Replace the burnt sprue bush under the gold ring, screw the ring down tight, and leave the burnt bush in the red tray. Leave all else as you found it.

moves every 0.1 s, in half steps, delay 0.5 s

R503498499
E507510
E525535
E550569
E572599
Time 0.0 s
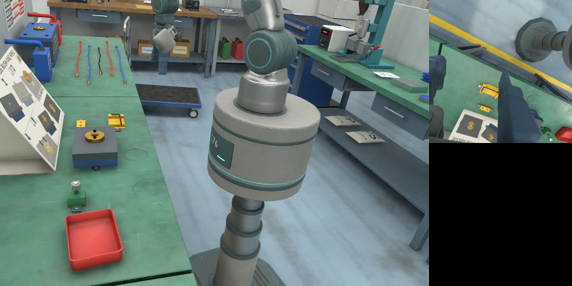C528 R458605585500600500546500411090e506469545

E584615
E581612
E565589
E540555
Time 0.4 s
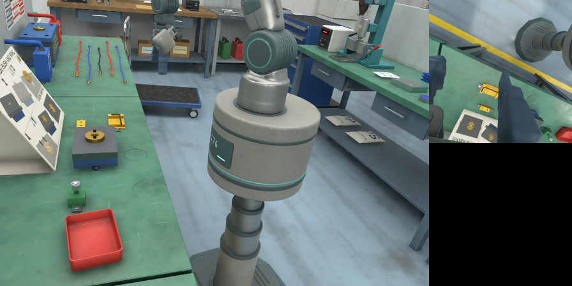C528 R458605585500600500546500411090e506469545

hold
hold
hold
hold
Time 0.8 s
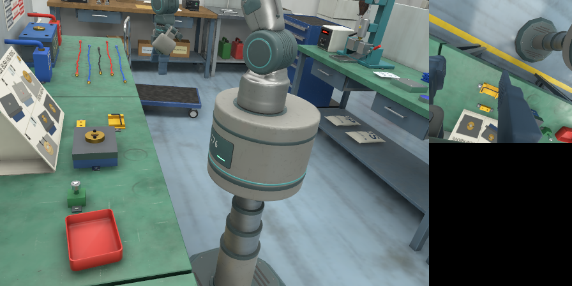C528 R458605585500600500546500411090e506469545

hold
hold
R497502496496510503460
R491508491494522504460
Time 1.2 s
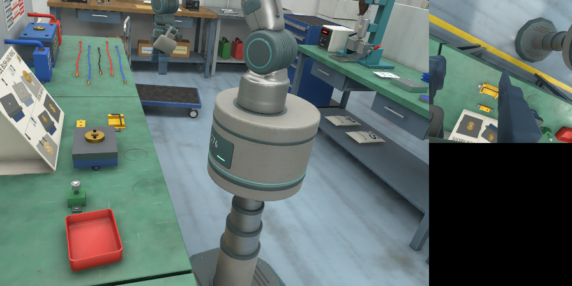C528 R458605585500600500546500411090e506469545

R482518487488538506460
R473524480482554508460
R466532476478566510461
R462534475475572512500
R459536474475576513500
R459534475475578513500
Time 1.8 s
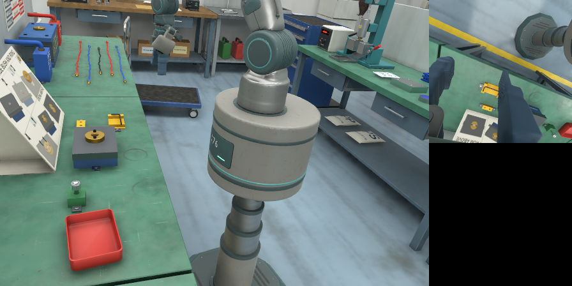C528 R457607583498600497536498407055e504470546

R459536474474578512500
R459536475475578512500
R458534479475576513500
R459534479476576513500
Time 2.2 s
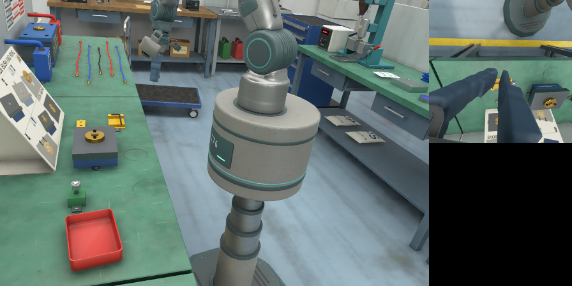C528 R449614579487598485490483402008e500475552

R461538479477570511500
R462540478479562510500
R462546481487546508500
R465552484492530507500
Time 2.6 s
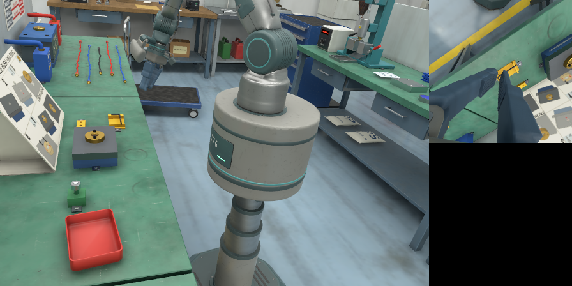C528 R440622574470593479443465426008e495481556

R468552484496514503500
R473548486
R481536489
R488524493502500502500
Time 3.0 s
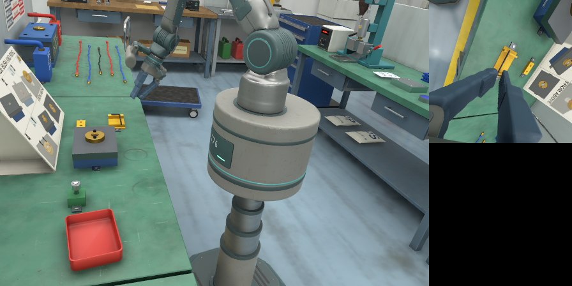C528 R431630570454587483420451466008e488488558

R496510496
hold
hold
R502496500
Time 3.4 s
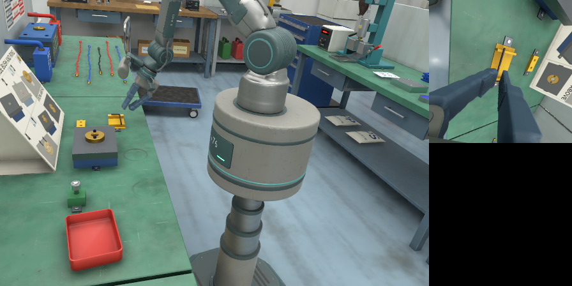C528 R424641567452586484418449475008e480497559

hold
hold
hold
hold
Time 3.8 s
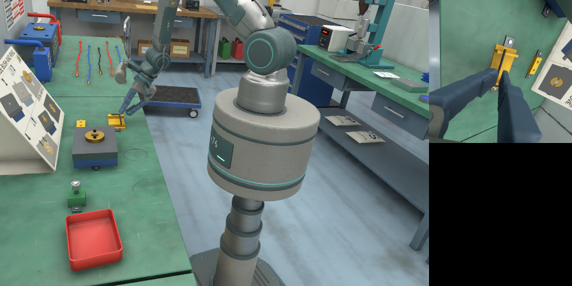C528 R423644567451586485418449475008e478498559

hold
R504494498
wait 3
R494512496
R486524493
R485532491
R486528493
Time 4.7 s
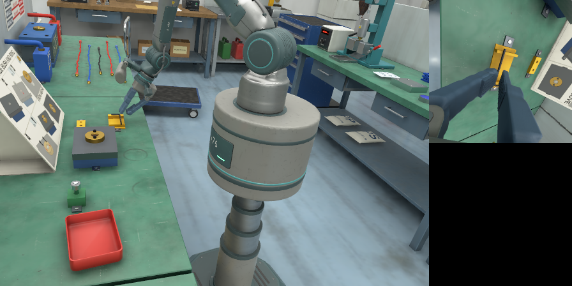C528 R423643567451586485418449475008e479498559

R492522495
R494518498
R496512498
R498508498
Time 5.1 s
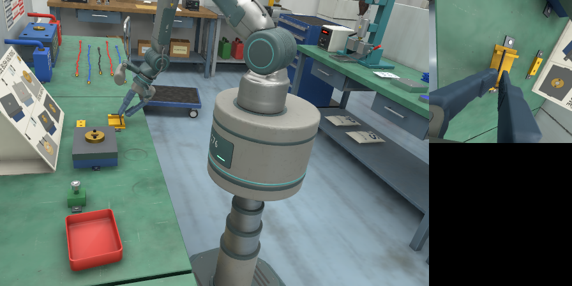C528 R421646566451586485418449475008e477500559

hold
hold
hold
R500500498500500500495
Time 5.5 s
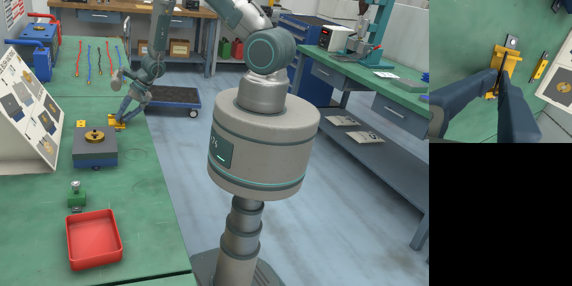C528 R419652565451586485418449475008e473506560

hold
hold
hold
hold
hold
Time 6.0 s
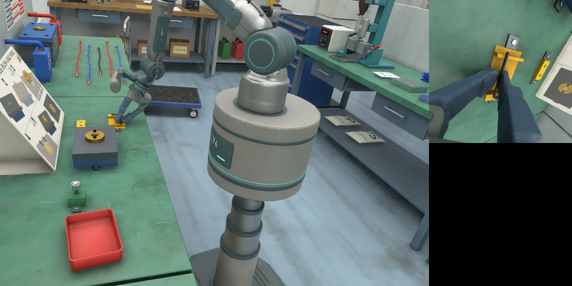C528 R418653565451586485418449475008e473506560

hold
hold
R502494498
R502488498
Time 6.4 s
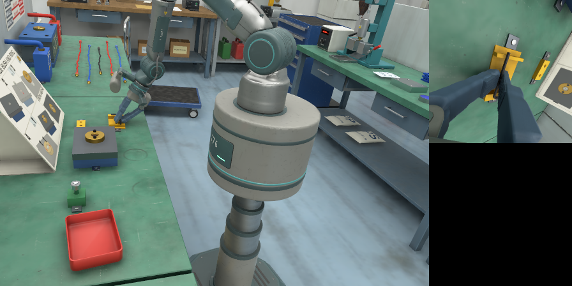C528 R418653565451586485418449475004e472506560

R504472494502494496500
R507458486506488492500
R508452479509480487500
R509454473512476481500
R508454475513472480500
R508454475515472481500
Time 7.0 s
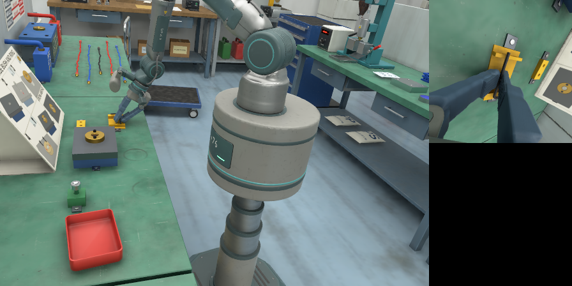C528 R418651565451586485418449475004e473506559

R508456475515472479500
R508458473514472480500
R508458473514472480500
R511458472514470478500
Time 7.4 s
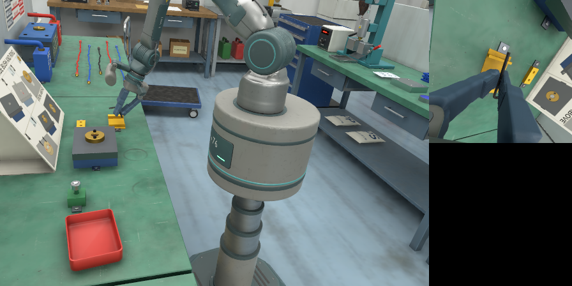C528 R419641560465592485418462457004e476495551

R511452464524464475500
R512450454532456472500
R514454442543450472500
R515468430553446477500
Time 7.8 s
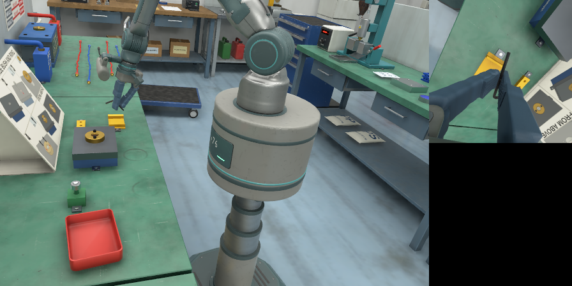C528 R420633554480597489425478438004e477488542

R513478422561442481500
R511484417565442484500
R505486417566442484500
R505488418565442486500
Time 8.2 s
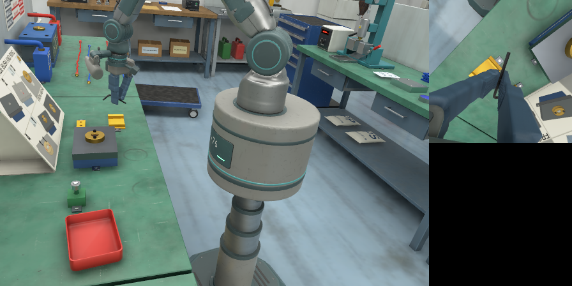C528 R422624545499600508445506417004e477483527

R501492426559446490500
R502500436553454493500
R502512453544464498500
R502520467533472502500
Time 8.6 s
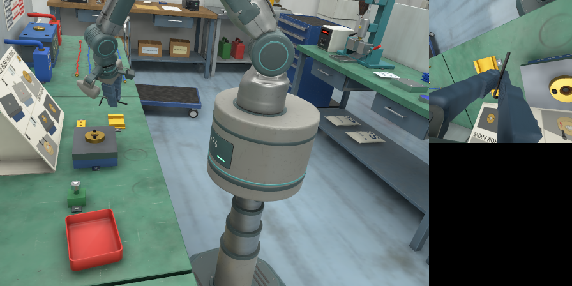C528 R424620529500586550484550415004e474484502

R502522482521480504500
R501516491513486502500
R501510496507492501500
hold
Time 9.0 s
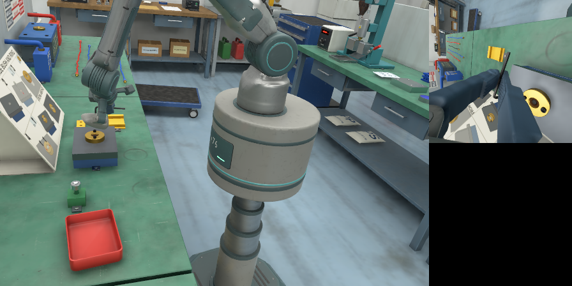C528 R424621515482562577512579440004e471494480

hold
hold
hold
hold
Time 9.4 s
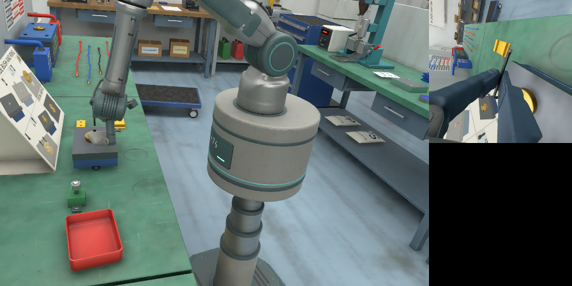C528 R424624512473552581517586451004e469501473

hold
hold
hold
R503498503
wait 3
R501502498
R500508497
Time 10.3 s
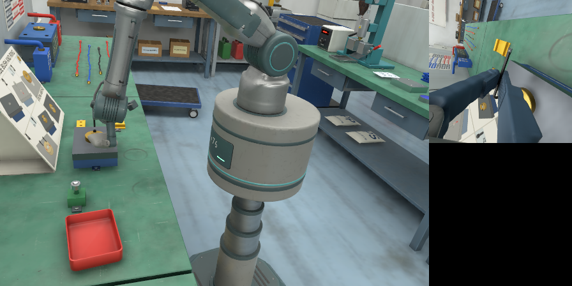C528 R424625512473552581517586451004e469501473

R501510498
R503506500
R503504500
R503504500
R502506501
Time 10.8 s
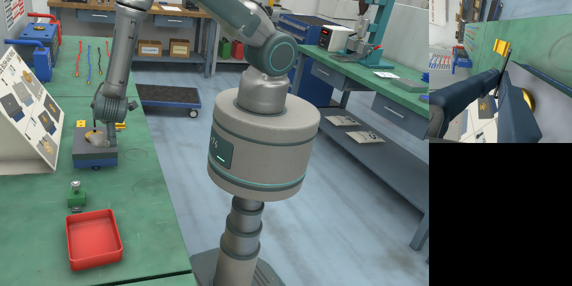C528 R424626512473552581517586451004e468502472

R502504501
R502502501
R503502500
hold
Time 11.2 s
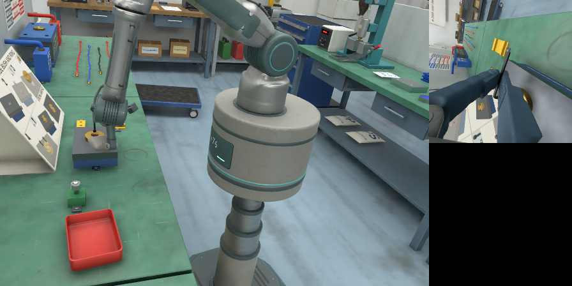C528 R424627512473552581517586451004e468503472

hold
hold
R503498500500500500510
R503498500500500500504
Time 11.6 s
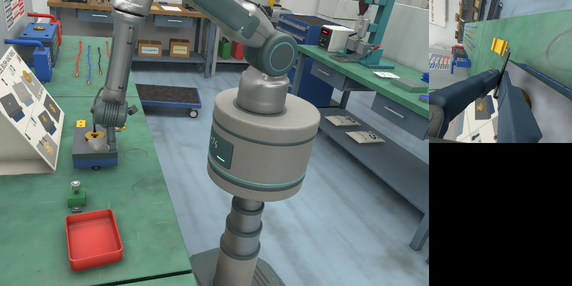C528 R424628512473552581517586451004e467505472

R504500498490500497500
R510502495471502491500
R512504495447502482500
R515504491428502475500
R512500491425502476500
R506494492436502480500
